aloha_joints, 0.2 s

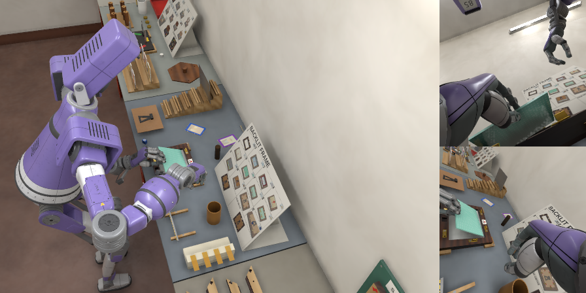R joints -9 89 25 129 90 -43 -9, 402 -251 182, 6 6 -100, 70 71 9, 16, tips 15 32 125, 21 62 126, 4 62 125, -13 63 121. L joints 19 28 -71 105 -116 -67 119, 332 -14 70, 92 -26 -28, -28 2 -96, 0, tips 17 -39 124, 24 -53 125, 4 -51 125, -12 -50 121. Torso joints 443. Base. Camera 150 -1142 1388, 25 63 -73, 95 -32 4
[0.333, 0.486, -1.240, 1.828, -2.029, -1.172, 2.077, 0.00, 0.017, -0.039, 0.124, 0.024, -0.053, 0.125, 0.004, -0.051, 0.125, -0.012, -0.050, 0.121, -0.149, 1.548, 0.442, 2.260, 1.567, -0.750, -0.153, 0.16, 0.015, 0.032, 0.125, 0.021, 0.062, 0.126, 0.004, 0.062, 0.125, -0.013, 0.063, 0.121, 0.443, 0.000, 0.000, 0.000]

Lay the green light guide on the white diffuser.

[0.334, 0.485, -1.240, 1.806, -2.038, -1.151, 2.024, 0.00, 0.016, -0.065, 0.111, 0.020, -0.037, 0.116, 0.005, -0.044, 0.121, -0.012, -0.047, 0.120, -0.149, 1.548, 0.442, 2.260, 1.567, -0.750, -0.153, 0.16, 0.015, 0.032, 0.125, 0.021, 0.062, 0.126, 0.004, 0.062, 0.125, -0.013, 0.062, 0.121, 0.443, 0.000, 0.000, 0.000]
